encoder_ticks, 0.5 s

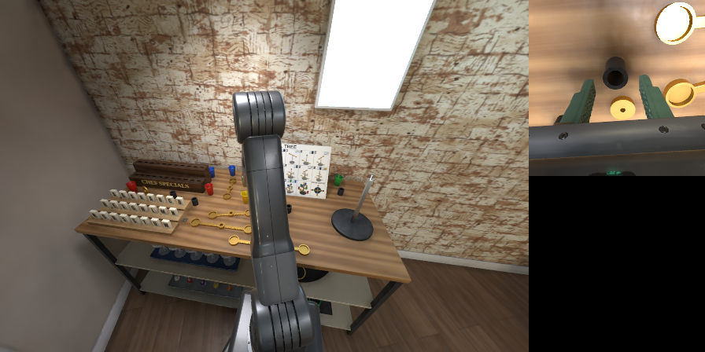R joints -20 40 99 0 42 20, 492 91 846, 0 0 -100, 0 100 0, 51. Torso joints 429. Base. Head 9 36. Camera -82 14 1487, 80 12 -58, 15 -99 0
1816,2498,3173,2048,2522,2280,51,429,0,0,2048,2145,2452

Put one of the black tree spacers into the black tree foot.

1818,2497,3176,2048,2521,2278,51,429,0,0,2048,2145,2452
